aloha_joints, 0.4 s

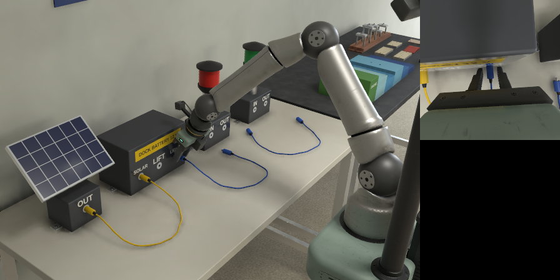R joints 20 37 39 106 -64 29 62, 638 81 59, 46 -1 -89, -2 -100 0, 32. Torso joints 458. Camera -276 1196 900, 51 -71 -48, -80 -60 3
[0.352, 0.649, 0.684, 1.845, -1.118, 0.514, 1.084, 0.29, 0.458]

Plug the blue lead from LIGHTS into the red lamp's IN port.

[0.368, 0.626, 0.700, 1.863, -1.099, 0.515, 1.068, 0.29, 0.458]
